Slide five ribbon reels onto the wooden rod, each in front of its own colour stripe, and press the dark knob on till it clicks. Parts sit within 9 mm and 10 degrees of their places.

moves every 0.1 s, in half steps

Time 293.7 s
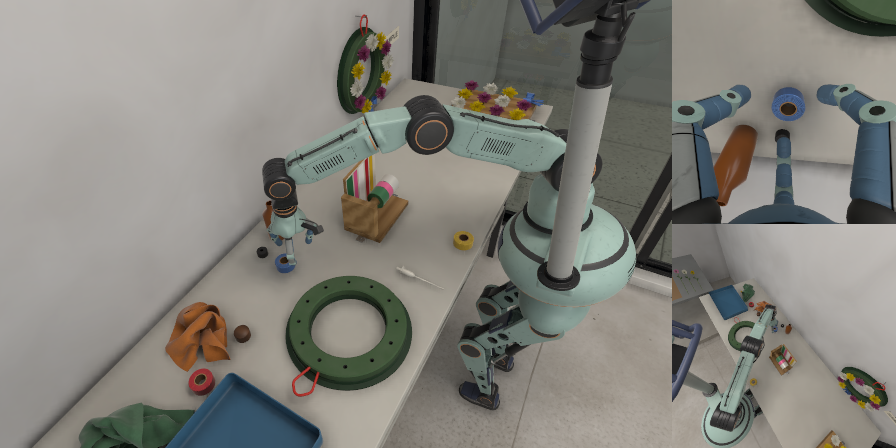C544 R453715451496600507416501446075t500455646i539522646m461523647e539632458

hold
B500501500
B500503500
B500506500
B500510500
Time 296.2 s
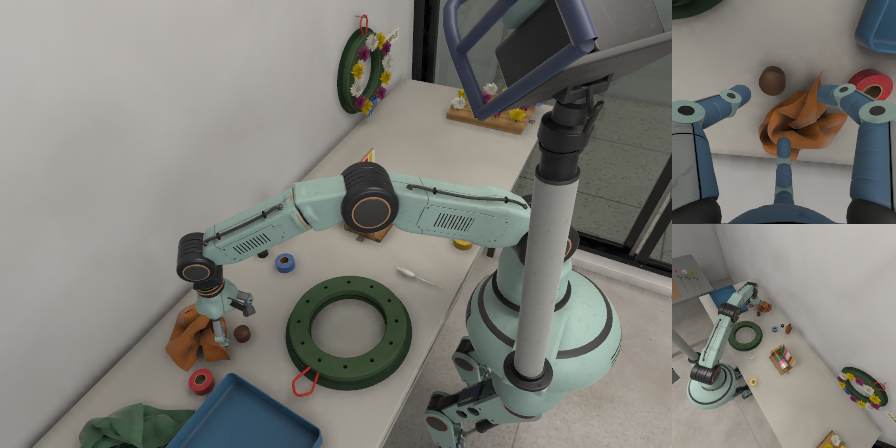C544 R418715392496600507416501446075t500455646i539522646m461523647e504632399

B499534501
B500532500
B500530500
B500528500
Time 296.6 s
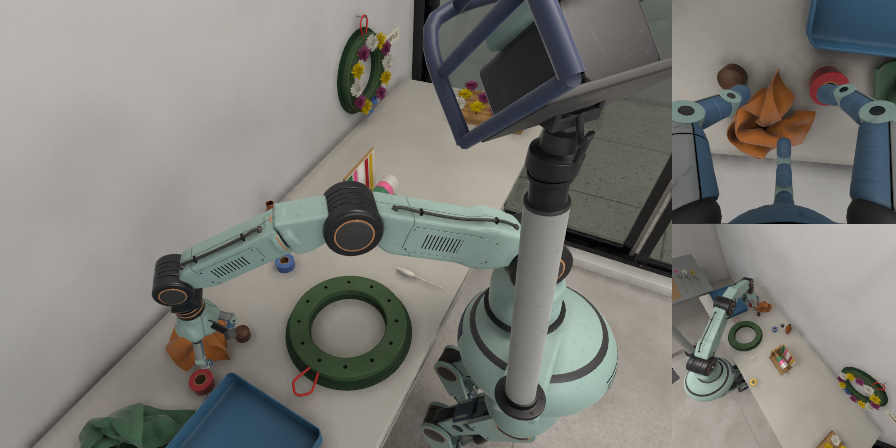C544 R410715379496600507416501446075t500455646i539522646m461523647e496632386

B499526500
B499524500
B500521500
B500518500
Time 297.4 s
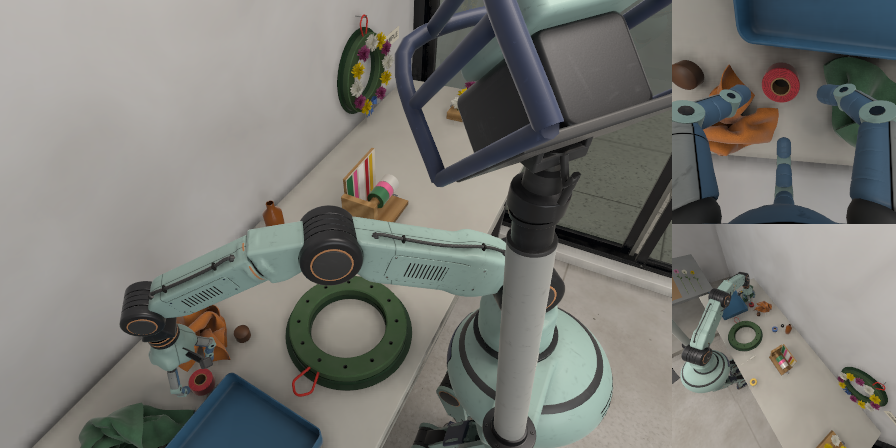C544 R402715365496600507416501446075t500455646i539522646m461523647e488632372

hold
hold
hold
R501510504
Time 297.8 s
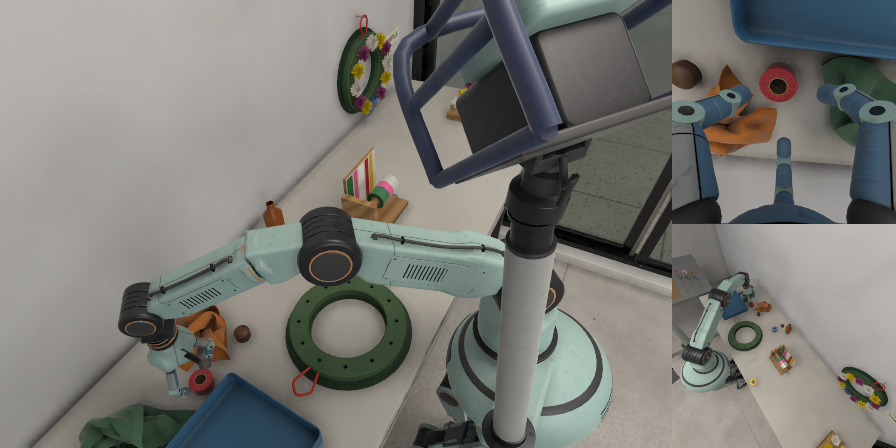C544 R402715365496600507416501446075t500455646i539522646m461523647e488632372

R502524507
R503542511
R506558514500500503500
R504558510
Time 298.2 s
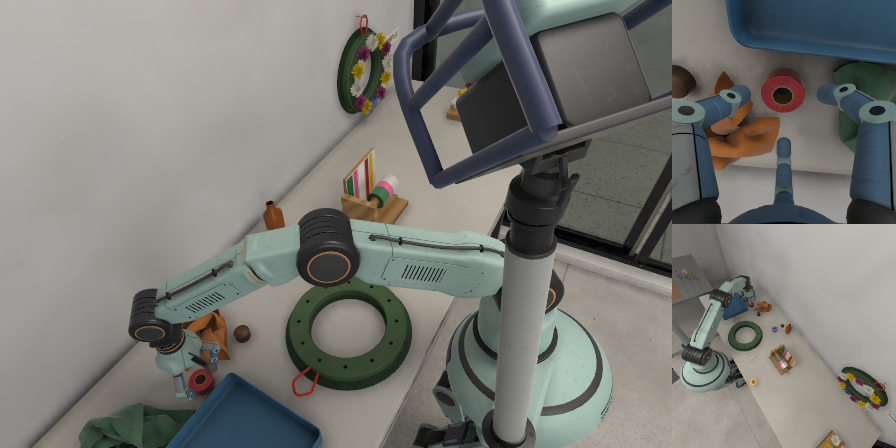C544 R403724367496600507416500446075t500455646i539522646m461523647e487634373

R501548501t500505500i496498500m504498500
R501536499
R500524500t500505500i496498500m504498500
Rt500505500i496498500m504498500
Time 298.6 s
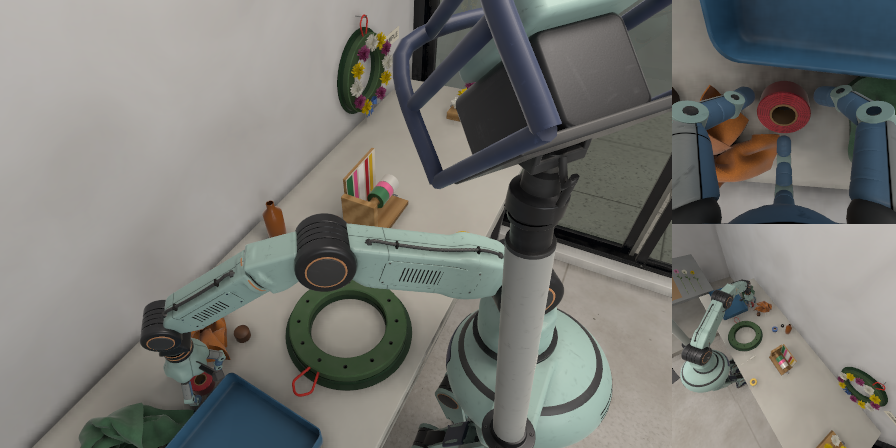C544 R403732367495600507416500446067t500459646i536521646m464521647e485637373

R500504500t500505500i496498500m504498500
Rt500505500i496498500m504497500
Rt500505500i496498500m504497500
Rt500505500i496498500m504497500
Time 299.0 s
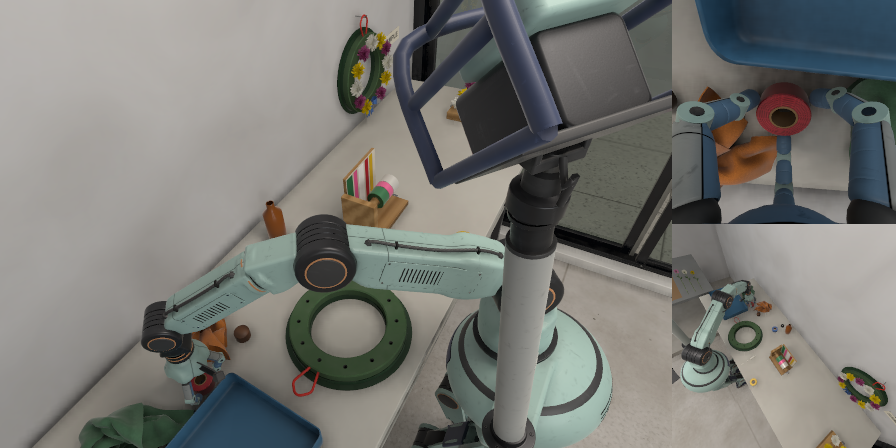C544 R403733367495600507416500446058t500464646i533519646m467519647e485637373

Rt500505500i496498500m505498500
Rt500505500i496497500m505498500
Rt500502499i497498499m504498499
Rt500508497i489493496m511493496
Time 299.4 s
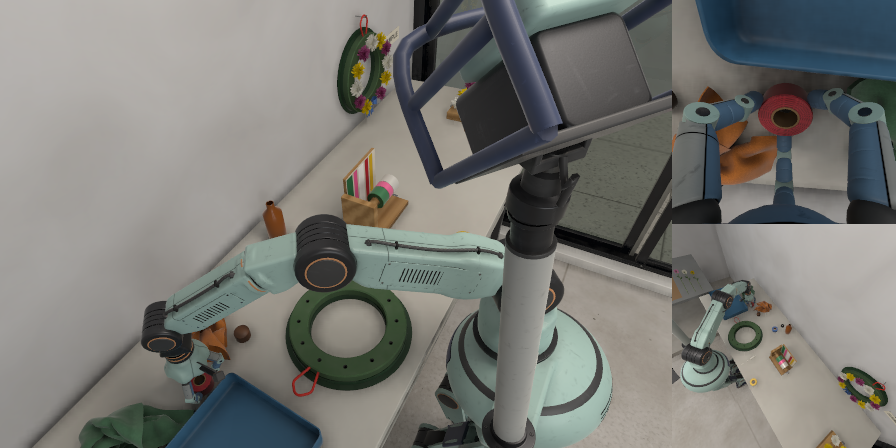C544 R403733367495600507416500446051t500468647i530517647m471517647e485637373

Rt500514494i481489492m519489492
R500498500t500517494i479488491m521488491
R500488500
R501472501t500515495
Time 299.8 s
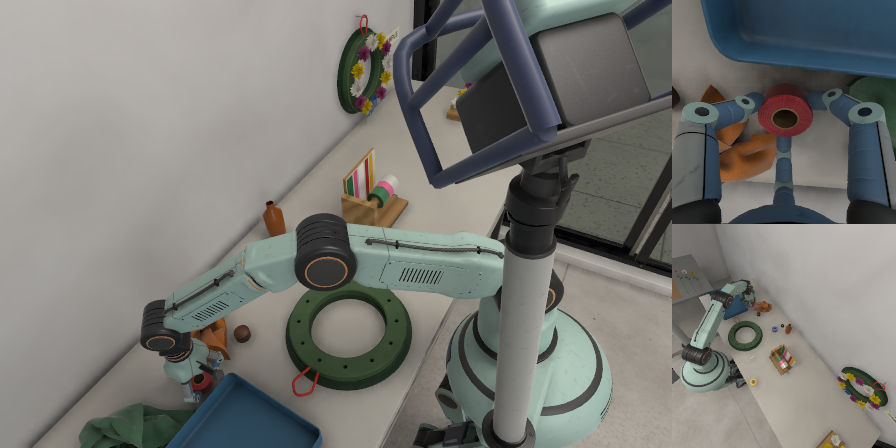C544 R403731367495600507416500446049t500469646i529517646m472516646e486637373

R510450507i480488492
R521432515496500501500
R539426529486504503500
R554430541477508503500
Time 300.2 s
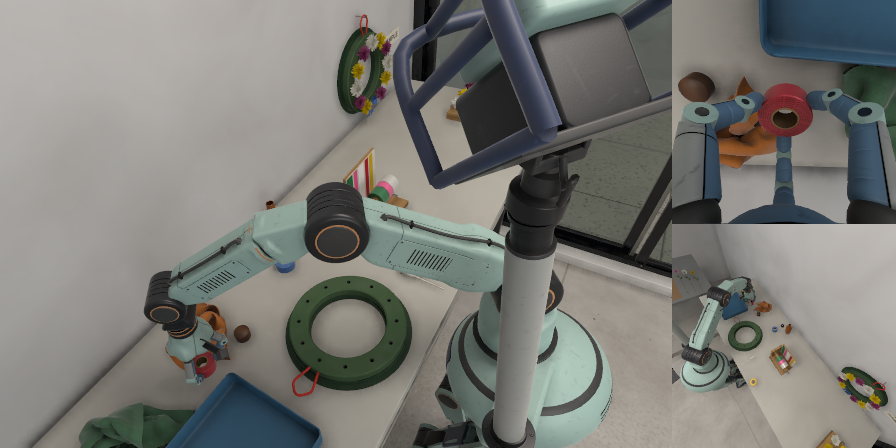C544 R407718371494600503415496447049t500469646i529517646m472516646e492623377

R563438550472510503500
R565446551468510505500
R565454551466512506500
R567458554466512506500
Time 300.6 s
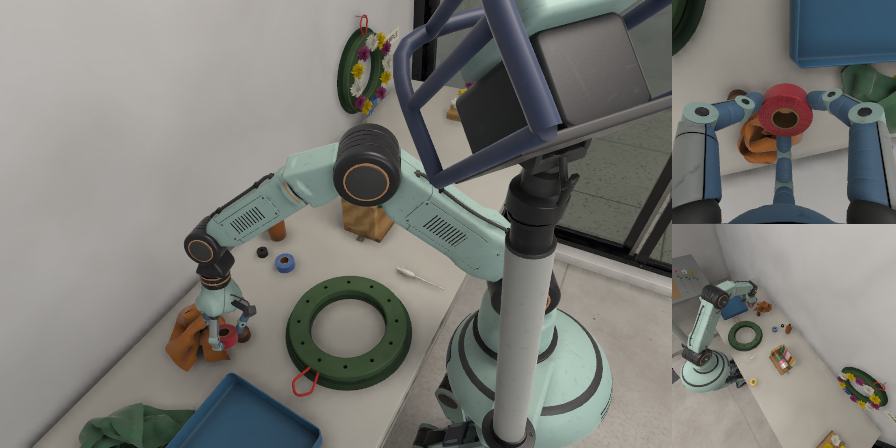C544 R423705382487597478412479459049t500469646i529517646m472516646e506605389

R569462555466512506500
R570466557466512506500
R570472560468510505500
R569476558468510505500
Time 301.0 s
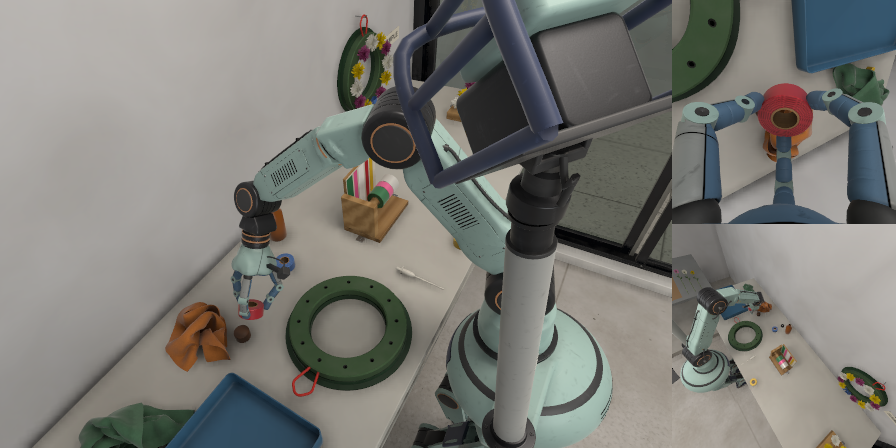C544 R439698394479587456410465473049t500469646i529517646m472516646e519595399

R569478558466512506500
R572480558466512506500
R573482560466510506500
R572486561466510506500
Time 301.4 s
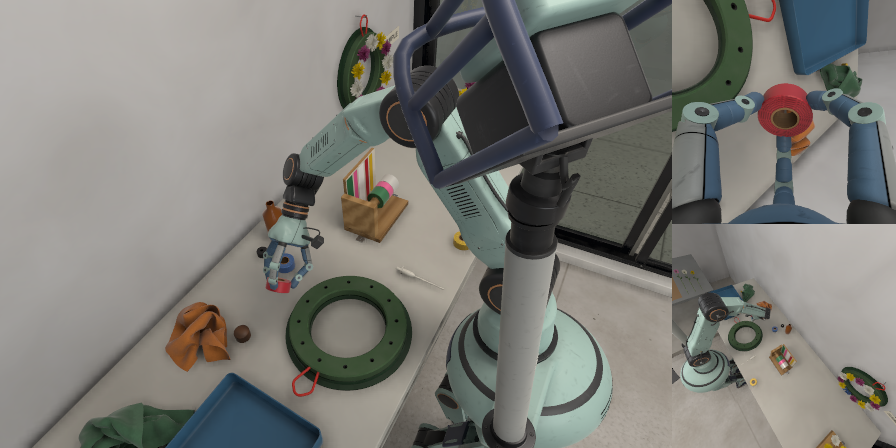C544 R455693407470572437411455492049t500469646i529517646m472516646e528592408

R572488561466510506500
R570488560468510505500
R570490560468510505500
R573490560466512506500
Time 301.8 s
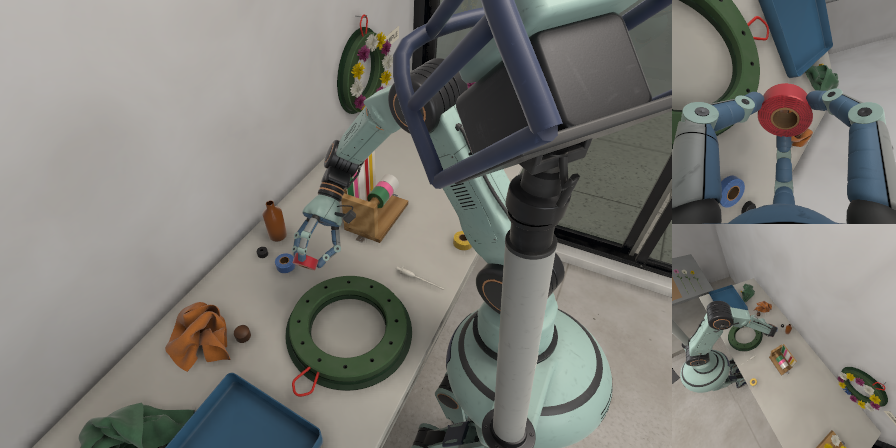C544 R471690420461552424413451511049t500469646i529517646m472516646e533594419

R573492560466512506500
R572492561468510508500
R570494560468510508500
R570496560466510506500
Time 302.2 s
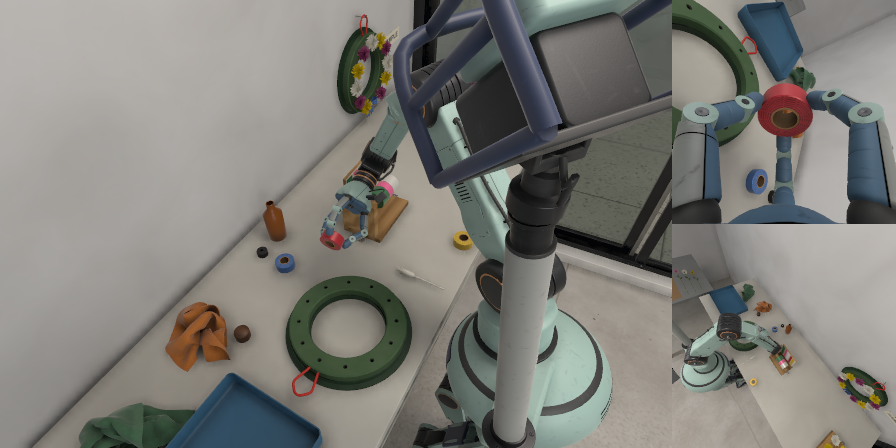C544 R487687433451529418418452532049t500469646i529517646m472516646e538600433

R572496561466510506500
R572496561469510506500
R569496555476508505500
R562496551485504505500
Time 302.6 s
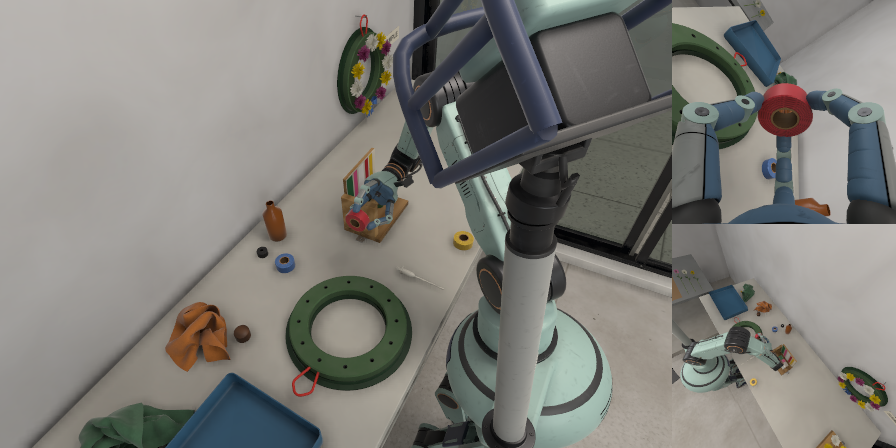C544 R502686446444510418423456547049t500469646i529517646m472516646e546609446

R545498537493502502500
R526498522497500500500
R511498508
hold
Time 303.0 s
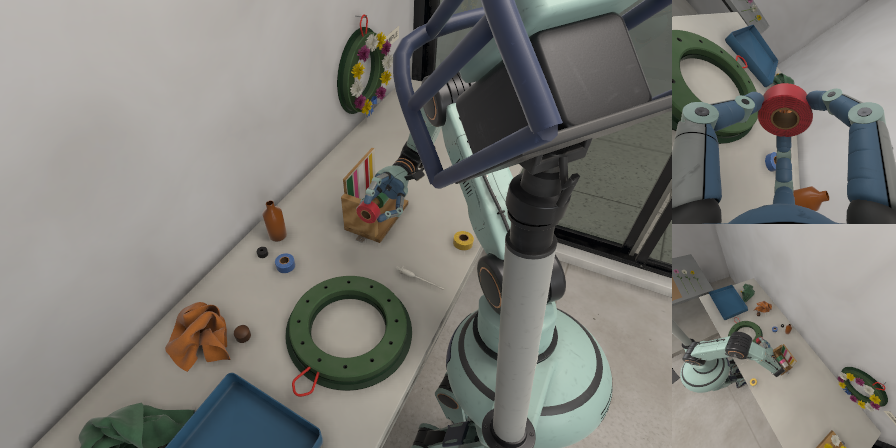C544 R508685451444508418424457548049t500469646i529517646m472516646e550612450

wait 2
Rm519487492
hold
B500499500
B499496500
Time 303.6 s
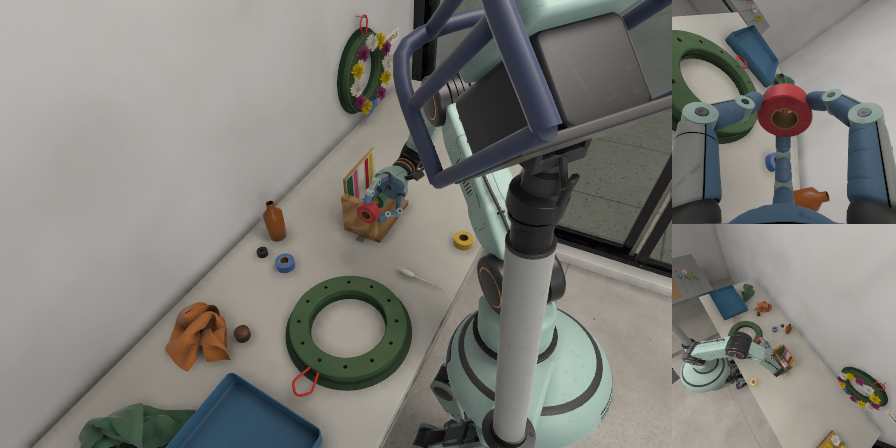C544 R507685451444508418424457548049t500469646i528517646m471515646e550612450

B499493500
Rm520489492 B498489500
B498486500
B498483500
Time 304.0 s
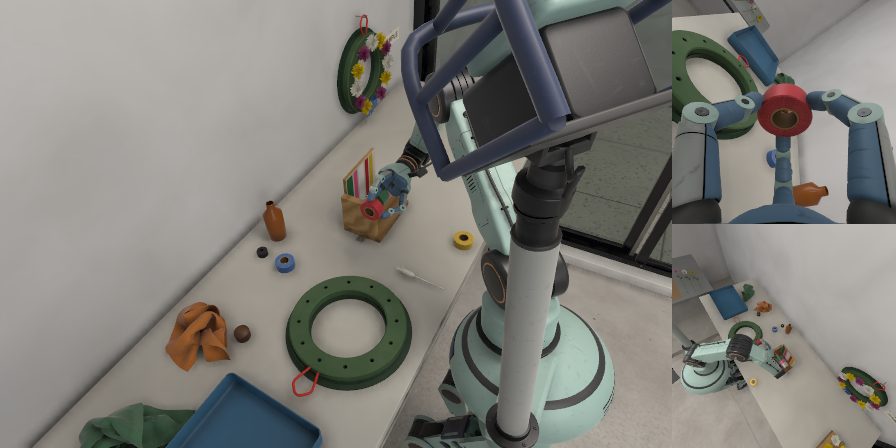C544 R510685453444508418424457548049t500469646i528517646m471516646e553612453

B497481500
B496479500
R501500501 B496477500
B496474500
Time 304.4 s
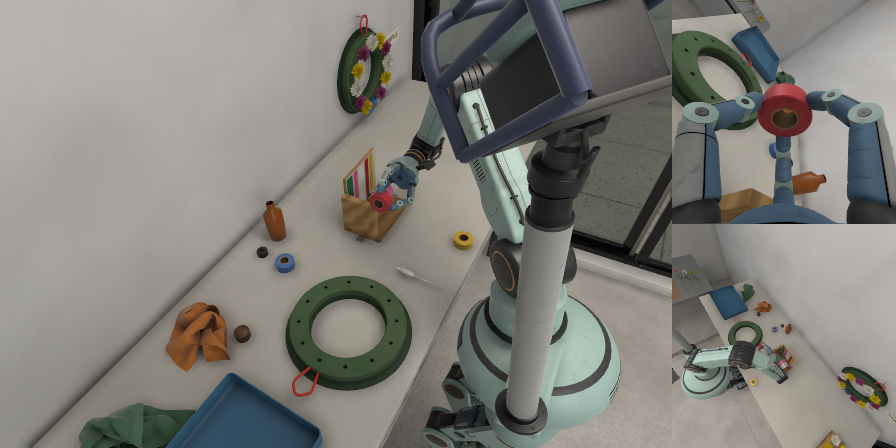C544 R516685460444508418424457548049t500469646i528517646m471516646e559612460

B496471500
B496469500
B495468500
B495466500
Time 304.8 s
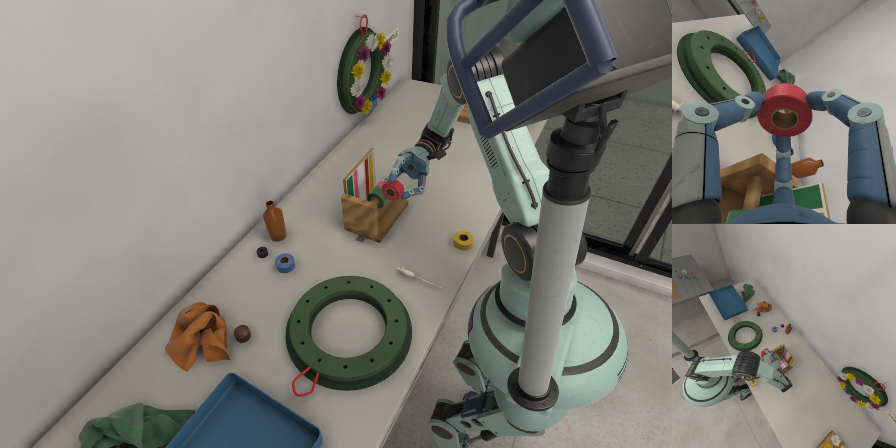C544 R524685470444508418424457548049t500469646i528517646m471516646e568612471

B495465500
B494464500
B494463500
B494462500
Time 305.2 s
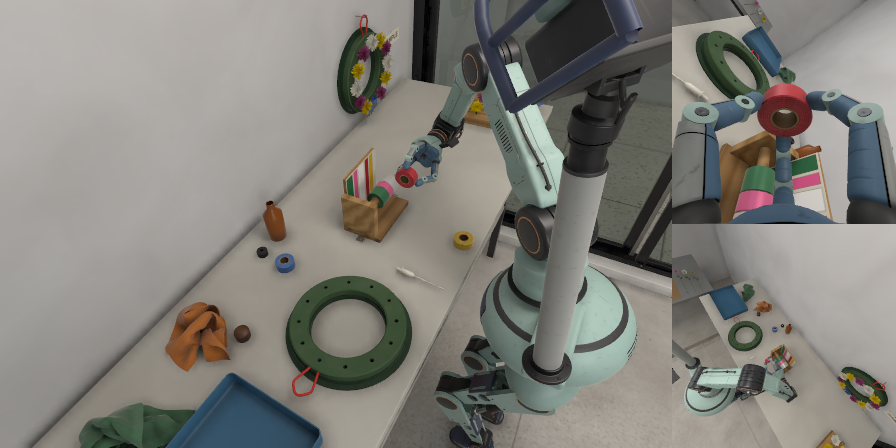C544 R536685484444508418424457548049t500469646i528517646m471516646e578612483

B494461501
B494462501
B494462500
B494462500
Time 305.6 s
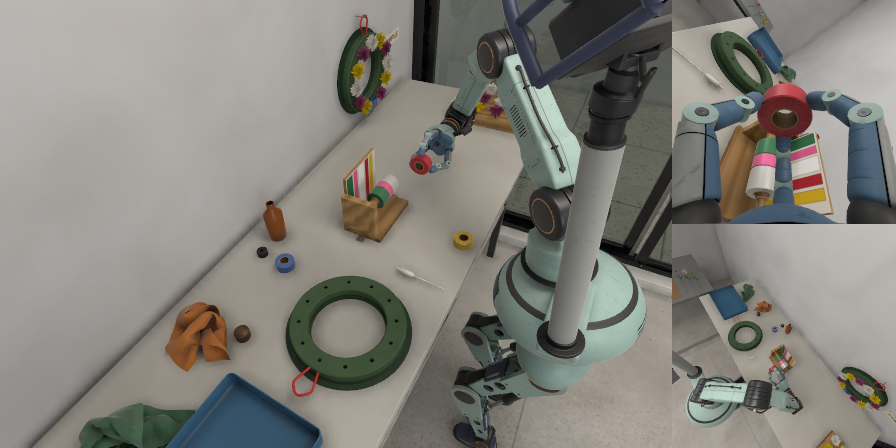C544 R547685497444508418424457548049t500469646i528517646m471516646e590612496

B495462500
B495462500
B494464500
Ri482487493m521489492 B494465500
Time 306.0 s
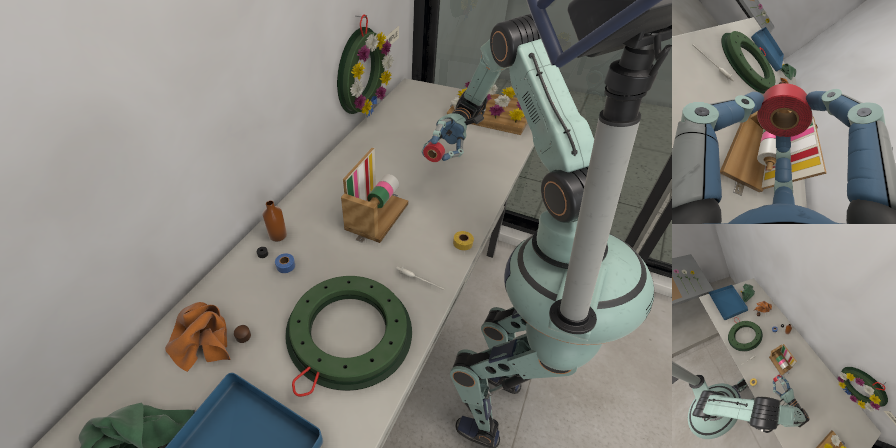C544 R558685510444508418424457548049t500469646i528517646m471516646e601612509

B495467500
B495469500
B496470500
Ri480488492m519489492 B496472500
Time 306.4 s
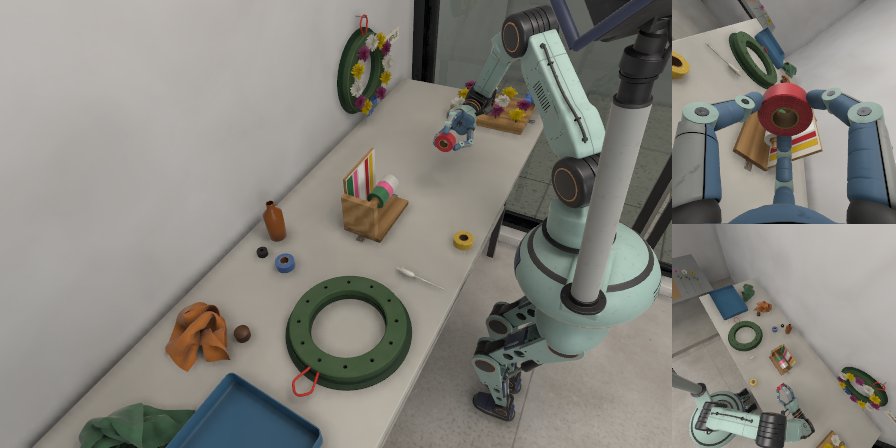C544 R566685520444508418424457548049t500469646i529516646m472516646e610612520

B496474500
B496476500
B497479500
B497482500
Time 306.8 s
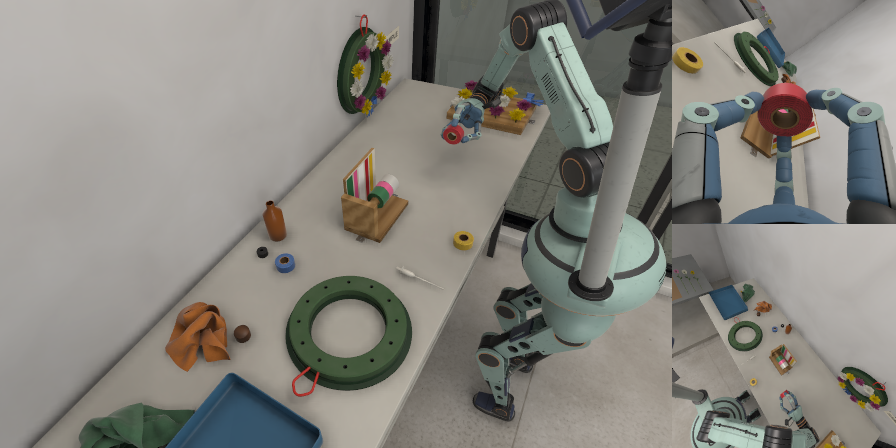C544 R575685530444508418424457548049t500469646i529516646m472516646e617612528

B498484500
B498487500
B498490500
B499493500
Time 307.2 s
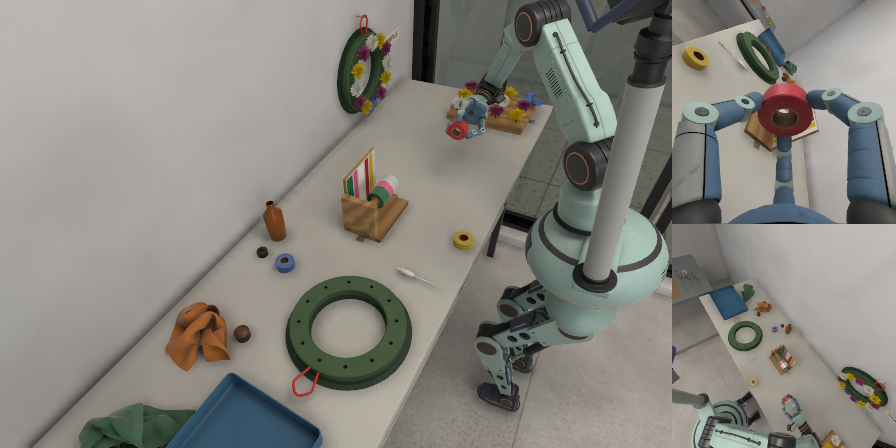C544 R578685534444508418424457548049t500469646i529516646m472516646e621612533

Ri479489492m519488492
hold
hold
hold
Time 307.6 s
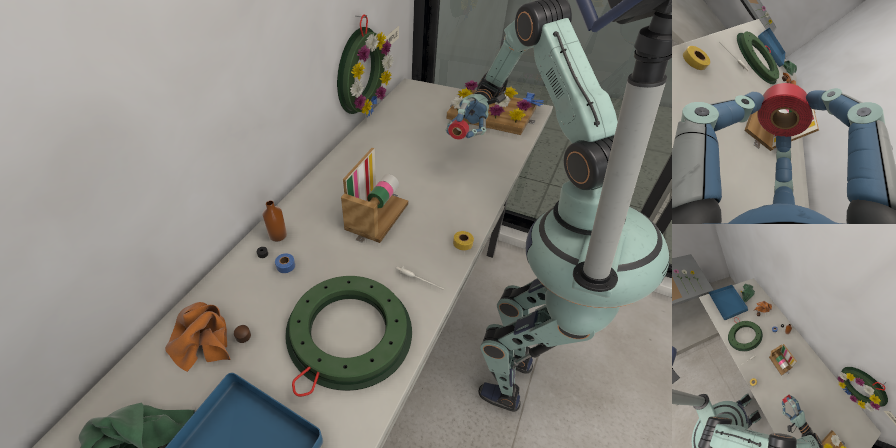C544 R579685535444508418424457548049t500469646i529517646m472516646e621612534

hold
hold
hold
R490508504
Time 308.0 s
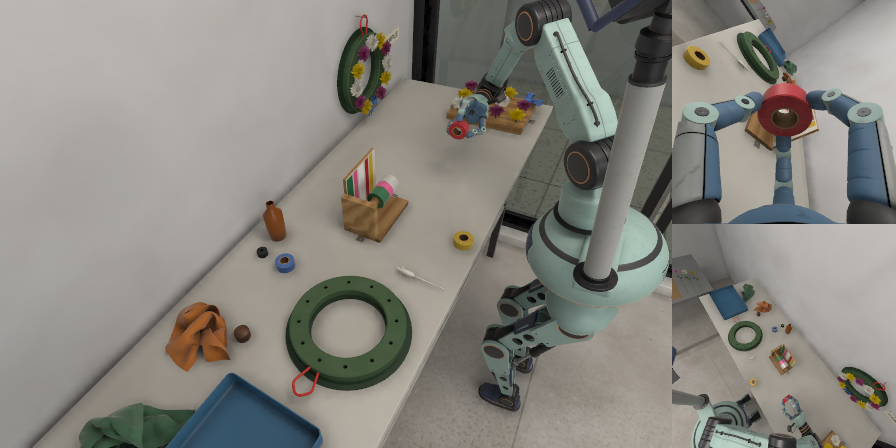C544 R579685535444508418424457548049t500469646i529517646m472516646e621612534

R478518512
R458532521
R441546527
R428558531
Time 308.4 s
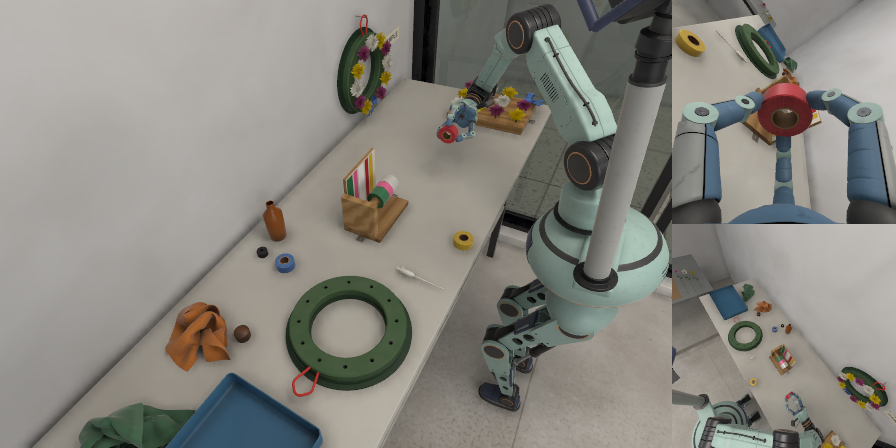C544 R570692539444508417423457548049t500469646i529517646m472516646e616619538

R420564531
R418566524
R418566516
R425562500
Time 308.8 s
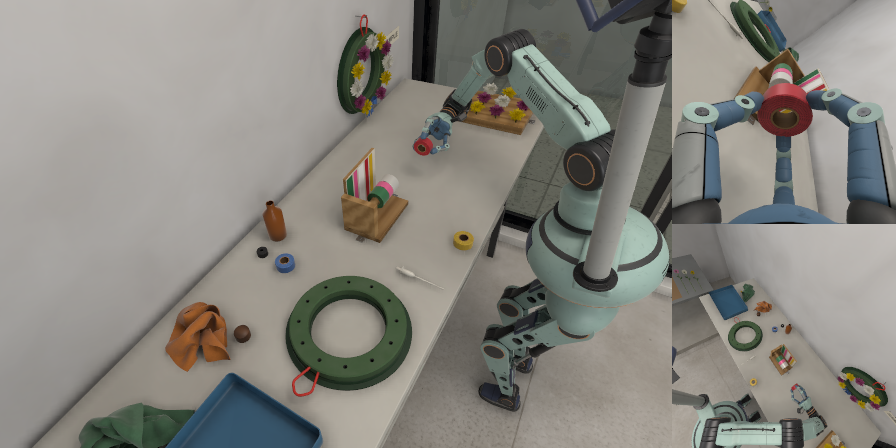C544 R552706544445507417423457547049t500469646i529517646m472516646e606636542

R433556486
R454540481
R476522482
R491510489500502497500
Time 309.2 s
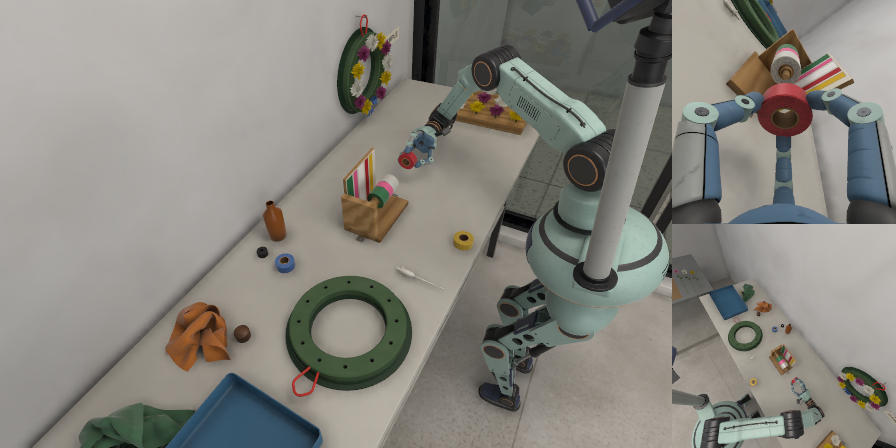C544 R542715541444508417423457548049t500469646i529517646m472516646e600644542

hold
R500500500
hold
R499500499
R493500490
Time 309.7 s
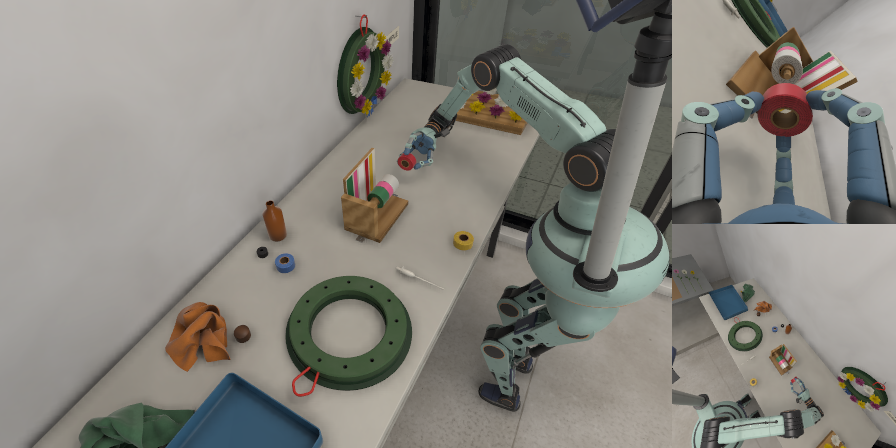C544 R541715540444508418423458548049t500469646i529517646m472516646e600644541

R485500478
R472500457499498501500
R462500438497498503500
R458500434
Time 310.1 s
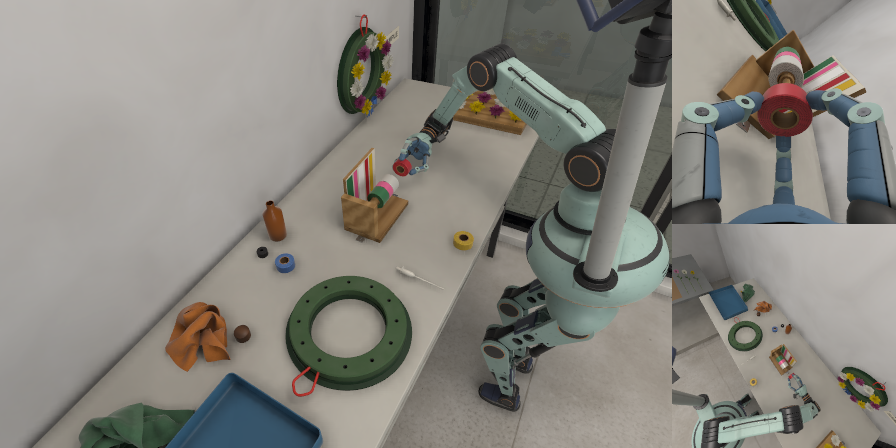C544 R536715531444507417423458548049t500469646i529517646m472516646e595642538

R462498441
R471500452
R477500464
R478500468
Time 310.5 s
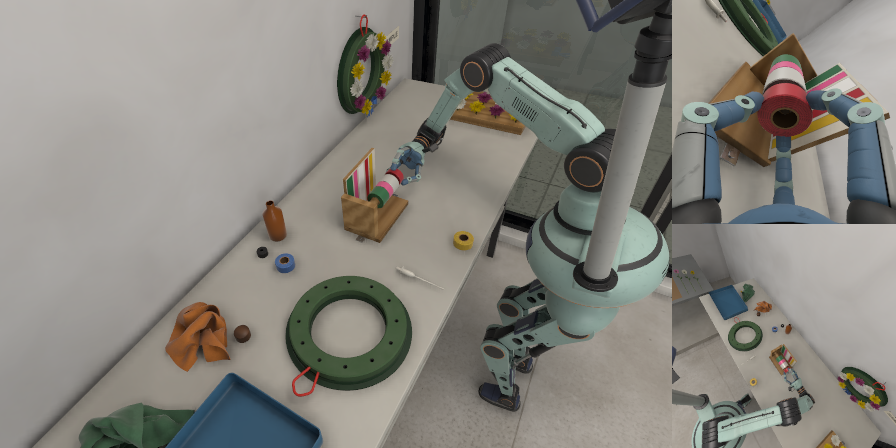C544 R529715520444506417423457548049t500469646i529517646m472516646e590639533

R481500468
R483500472
R487500479
R494500489
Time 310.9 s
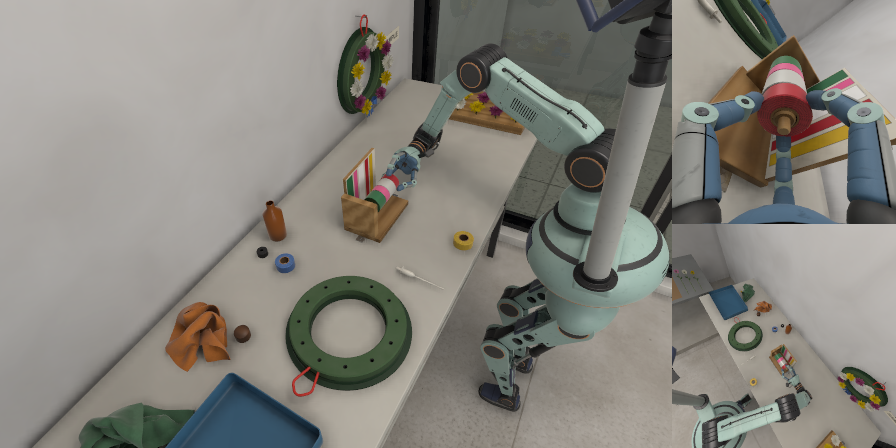C544 R525715514444506417423457548049t500469646i529517646m472516646e587638530

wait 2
Rt500512496i485491494m515491494
Rt500504499i495497499m505497499
Rt500499500i501501500m499500500
Rt500497500i503502500m498501500
Rt500495500i504502500m496502500
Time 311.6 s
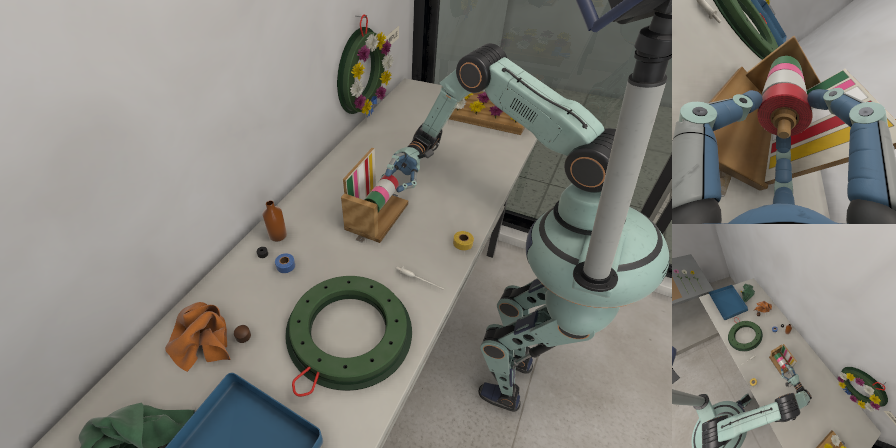C544 R525715514444506417423457548054t500466646i531518646m469517646e587637530

Rt500492500i506504500m494504500
Ri504502500
hold
Rm499501500
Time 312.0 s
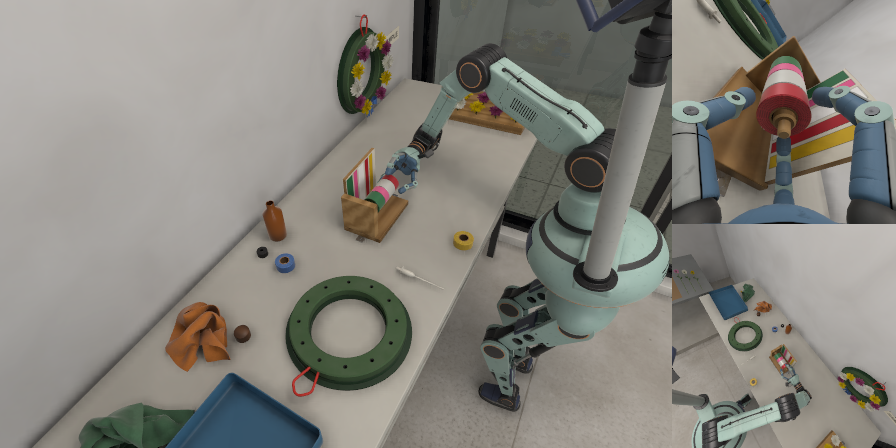C544 R525715514444506417423457548066t500459646i535520646m464520646e587637530

R506500511
R515498522t500495500i504502500m496503500
R532494542501500499500
R546484556504500496500i504502500
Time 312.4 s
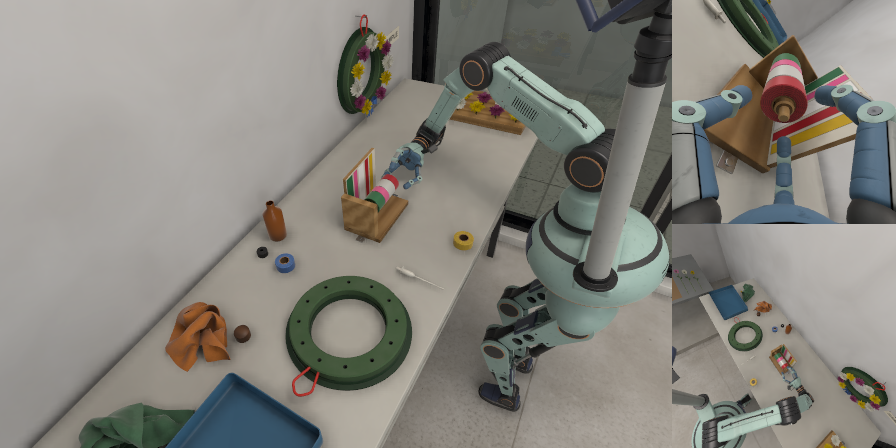C544 R530714521444508417423458548073t500455646i538522646m461522646e589638532

R557464544513502490500
R560446522521504481500
R557438499525506477500
R552440486526506475500
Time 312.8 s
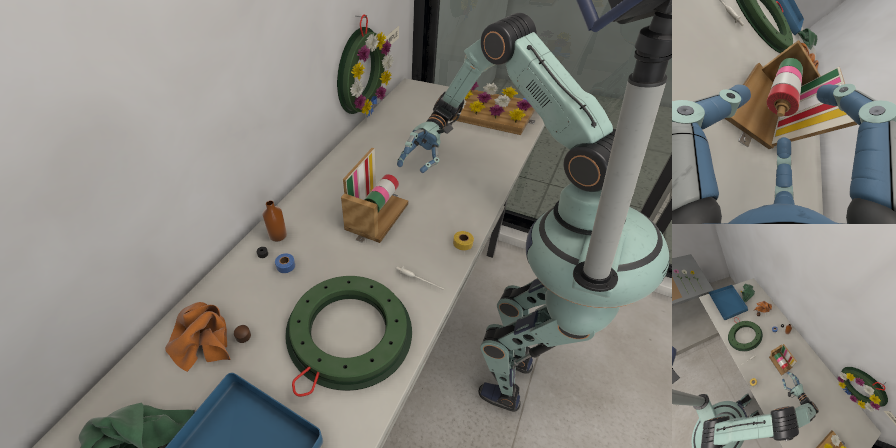C544 R542703525443528423419461545075t500454646i539522646m461523646e600619529

R548446474526504475500
R546450464528504474500
R543456453528504474500
R540460447526504475500
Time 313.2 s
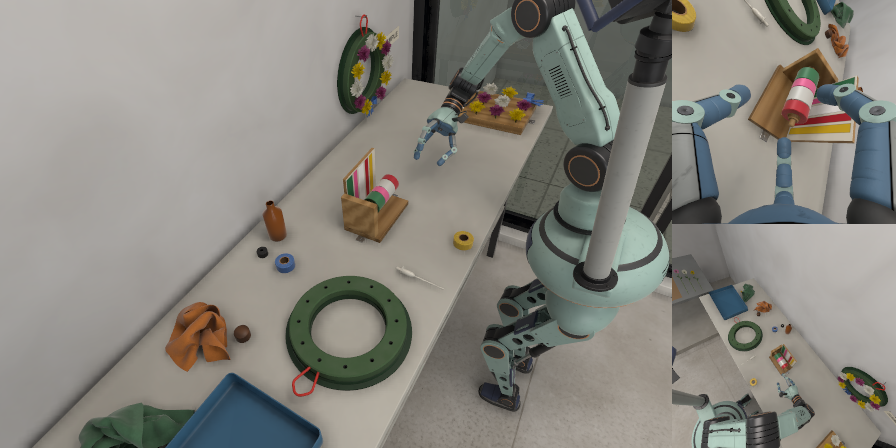C544 R552694516448553434415468542075t500454646i539522646m461523646e610596511

R537466441526506475500
R534472436526506475500
R531480433526504475500
R528484433526504475500
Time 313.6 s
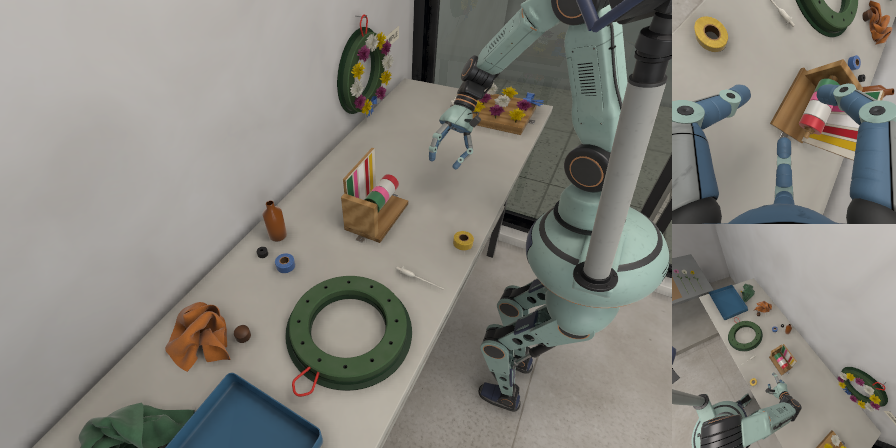C544 R560689502457574449412476540075t500454646i539522646m461523646e621582488

R527490429526504475500
R526496427526504475500
R523502433524506476500
R520508439522506477500
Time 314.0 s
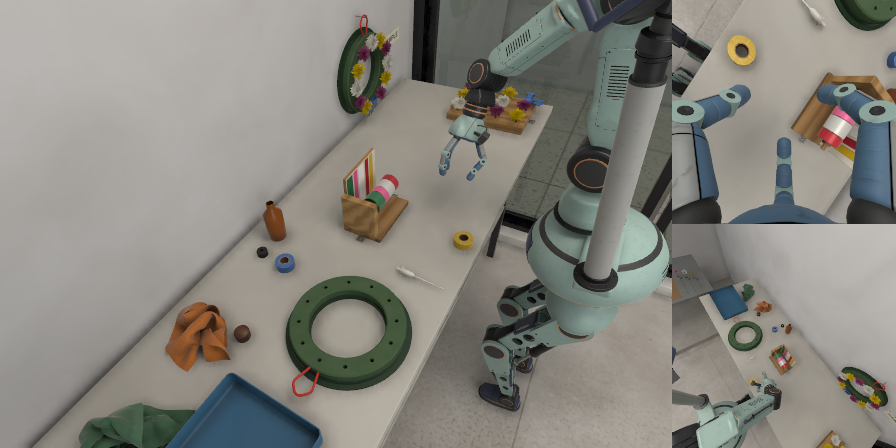C544 R566689488470590467410484540075t500454646i539522646m461523646e635576469

R519514446521504481500
R516516452519504483500
R513520457517504483500
R509524462515504484500
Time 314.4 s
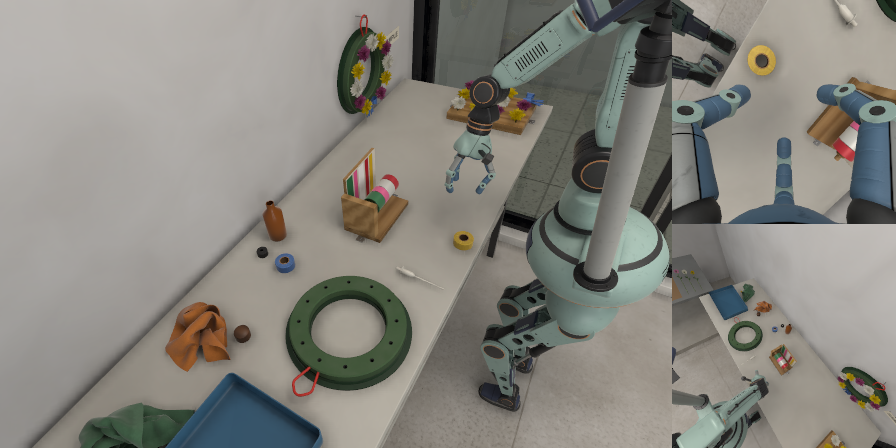C544 R569693478481596482409490541075t500454646i539522646m461523646e642575466

R509528467514504486500
R508530469515504484500
R508534472517504486500
R507538476515504487500
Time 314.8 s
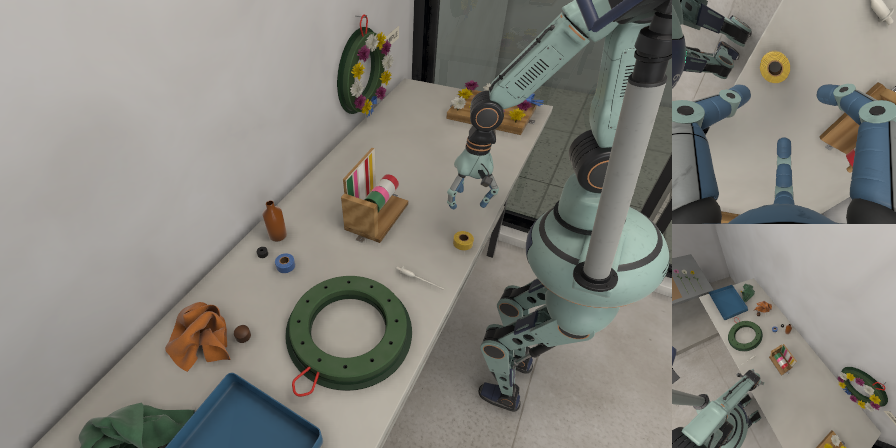C544 R571701471492600494410495543075t500454646i539522646m461523646e637575469

R507544479515504484500
R505550480518506484500
R503562483515504487500
R501570487510502490500
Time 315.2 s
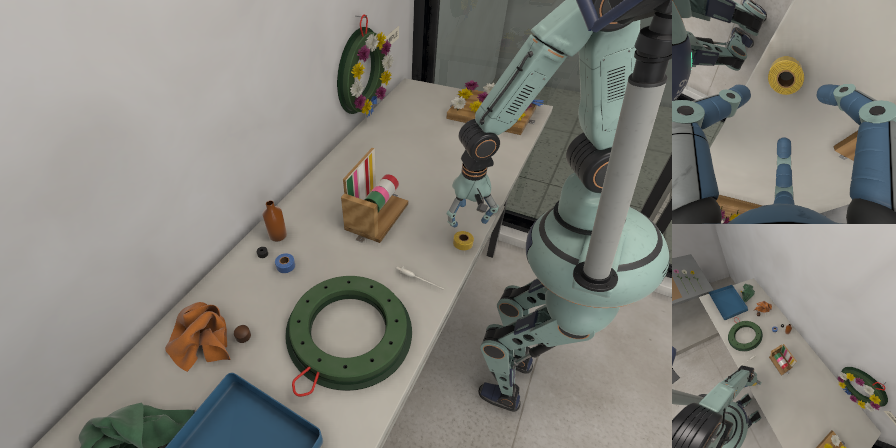C544 R573713467503600506411500545075t500454646i539522646m461523646e622578469

R501558493506502494500
R500534497
R503516500
hold
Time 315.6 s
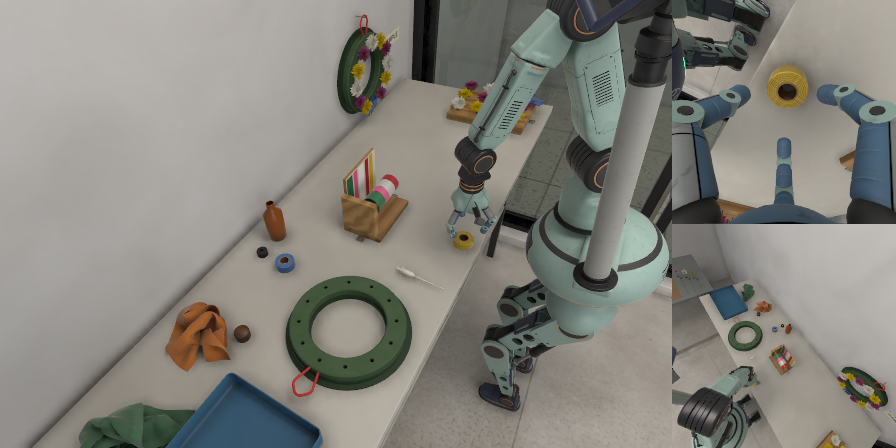C544 R573720467504600508411500545075t500454646i539522646m461523646e611581468

hold
hold
R499508499
R497518500
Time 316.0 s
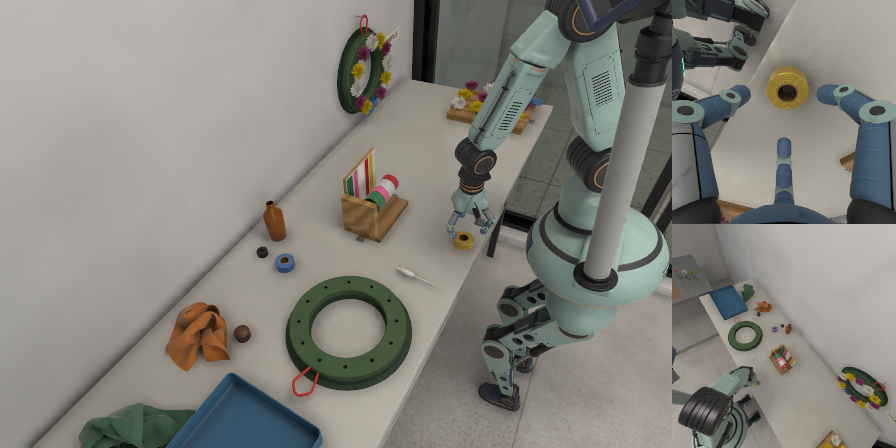C544 R573721467504600508411500545075t500454646i539522646m461523646e610582468

R496532499
R496542499
R497542500
R500536500t500505500i496498500m504497500
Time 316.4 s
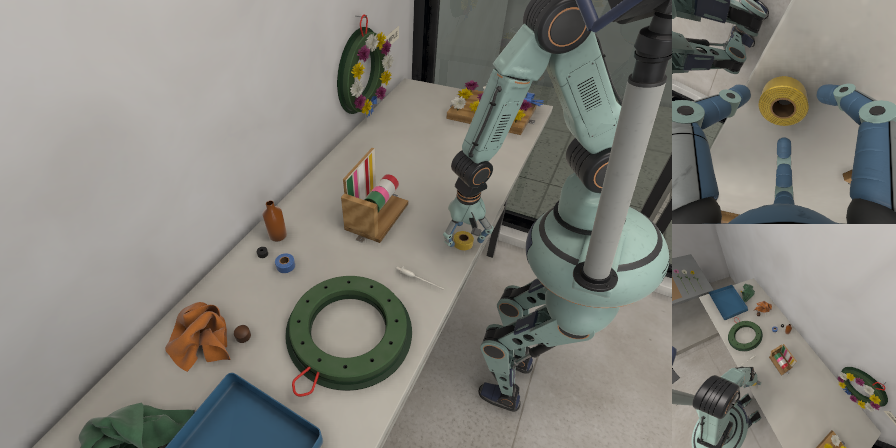C544 R572730467505600508411501546075t500454646i539522646m461523646e601586468

R500524500
R500518500i496498500
Rt500505500i496498500m504498500
Ri496498500m504498500
